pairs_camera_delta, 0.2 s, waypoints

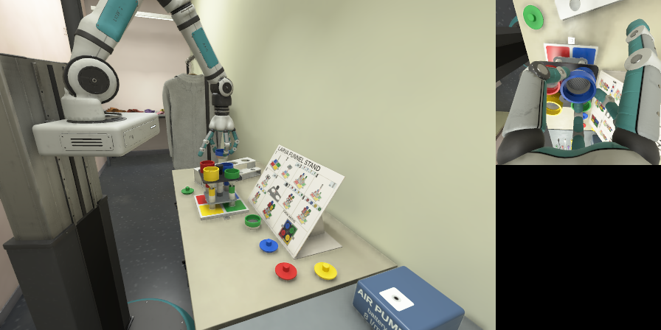R -107 -59 955, -3 95 32, 86 19 -47, 55, tips 0 -35 147, 98 -32 140, 21 29 147, -21 29 147, -98 -32 141. Base. Camera 473, 2 -95 -32

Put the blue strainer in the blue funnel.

position x=+16 y=+14 z=-8 rotation rx=-0.3 ry=-0.3 rz=-0.3 grip=-14 thumb thumb_x=+0 thumb_y=+6 thumb_z=-2 index index_x=+0 index_y=+0 index_z=+0 middle middle_x=-3 middle_y=-4 middle_z=-2 ring ring_x=+3 ring_y=-4 ring_z=-1 little little_x=+0 little_y=+0 little_z=+0 | base forward=+0 left=+0 turn_left=+0.0
